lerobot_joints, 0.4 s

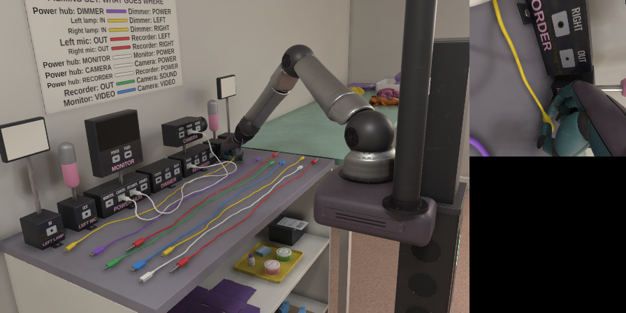R joints 33 63 8 70 48 -4 -104, 694 -350 1, 11 -56 -82, 98 19 1, 2, tips 17 34 107, 18 58 108, 7 43 74, -10 40 66, -21 39 60. Torso joints 622. Base. Camera -195 988 519, 53 -80 -30, -84 -54 -5
{"j1.pos": 33.0, "j2.pos": 62.9, "j3.pos": 8.4, "j4.pos": 70.3, "j5.pos": 47.6, "j6.pos": -3.5, "j7.pos": -104.1, "grip.pos": 2, "thumb_x.pos": 17.1, "thumb_y.pos": 34.0, "thumb_z.pos": 106.9, "index_x.pos": 18.3, "index_y.pos": 58.1, "index_z.pos": 108.3, "middle_x.pos": 6.5, "middle_y.pos": 43.4, "middle_z.pos": 74.0, "ring_x.pos": -9.7, "ring_y.pos": 39.9, "ring_z.pos": 66.1, "little_x.pos": -21.0, "little_y.pos": 38.7, "little_z.pos": 59.9, "t1.pos": 621.8, "forward.pos": 0.0, "left.pos": 0.0, "turn_left.pos": 0.0}

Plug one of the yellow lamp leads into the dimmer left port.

{"j1.pos": 33.2, "j2.pos": 63.2, "j3.pos": 8.8, "j4.pos": 70.4, "j5.pos": 47.3, "j6.pos": -3.7, "j7.pos": -104.2, "grip.pos": 0, "thumb_x.pos": 19.1, "thumb_y.pos": 42.9, "thumb_z.pos": 100.9, "index_x.pos": 20.5, "index_y.pos": 49.1, "index_z.pos": 102.6, "middle_x.pos": 6.5, "middle_y.pos": 43.4, "middle_z.pos": 71.0, "ring_x.pos": -9.7, "ring_y.pos": 39.9, "ring_z.pos": 63.1, "little_x.pos": -20.5, "little_y.pos": 38.7, "little_z.pos": 56.8, "t1.pos": 621.6, "forward.pos": 0.0, "left.pos": 0.0, "turn_left.pos": 0.0}
